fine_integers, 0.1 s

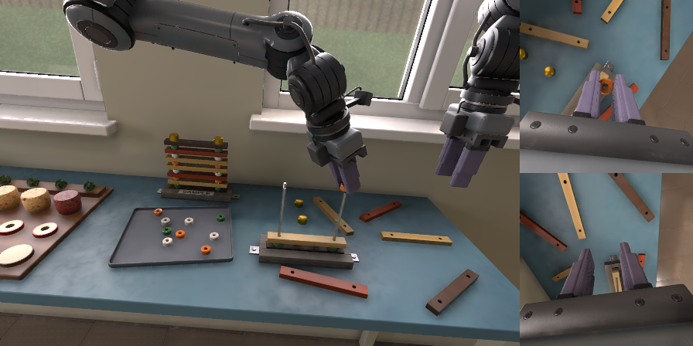R 276 -248 224, 0 0 -100, -100 0 0, 36. L 276 -57 192, 19 -45 -87, -90 -43 3, 20. Base. Camera -188 110 429, 89 0 -45, 4 -100 6
27561,-24801,22351,22204,-22215,-18,3584,27623,-5719,19187,23559,-14845,5953,1959,0,0,0

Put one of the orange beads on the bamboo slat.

27568,-24796,22356,22191,-22212,10,3584,27623,-5661,18998,23560,-14844,5950,28,-2,7,0
